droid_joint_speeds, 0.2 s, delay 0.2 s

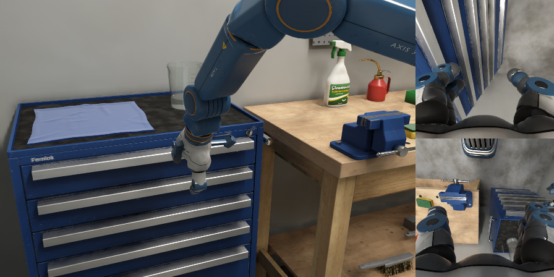R joints -31 38 15 73 -23 85 -41, 438 87 1274, 0 0 -100, 0 100 0, 115, tips 0 -72 116, 15 70 117, -15 70 117. L joints 61 48 29 89 -49 18 -9, 511 502 938, 47 0 -88, -88 0 -47, 71, tips 0 46 116, 15 -47 117, -16 -46 118. Torso joints 283. Camera -266 764 1319, 87 -34 -35, -36 -93 1

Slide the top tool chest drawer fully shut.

[0.00, 0.00, 0.00, 0.00, 0.00, 0.00, 0.00, 0.00, 0.000, 0.000, 0.000, 0.000, 0.000, 0.000, 0.000, 0.000, 0.000, 0.00, 0.00, 0.00, 0.00, 0.00, 0.00, 0.00, 0.39, 0.000, 0.000, 0.000, 0.000, 0.000, 0.000, 0.000, 0.000, 0.000, 0.000]
